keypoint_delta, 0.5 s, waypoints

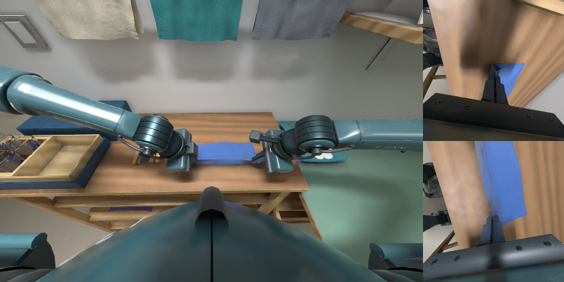R 149 390 264, -26 91 32, -2 -33 94, 2. L -60 389 267, 25 91 33, -2 -34 94, 2. Base. Head 0 48. Camera 427, 0 74 67, 100 0 0

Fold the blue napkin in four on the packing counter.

R500515474500497513500498504 L500516475500498503500496512 B500500500
